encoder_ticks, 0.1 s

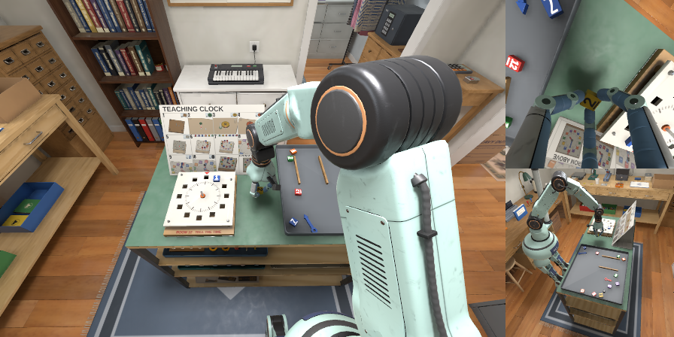R joints -21 31 102 -2 44 -67, 455 183 98, -3 0 -100, 1 100 0, 24, tips 0 -17 146, 18 11 146, -19 11 146. Torso joints 304. Base. Head 0 50. Camera 47 210 702, 64 0 -77, 0 -100 0
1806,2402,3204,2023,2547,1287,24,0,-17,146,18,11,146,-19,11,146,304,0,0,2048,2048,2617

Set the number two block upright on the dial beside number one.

1778,2421,3167,2015,2553,1126,9,0,-12,143,5,6,141,-6,5,141,304,0,0,2048,2049,2617
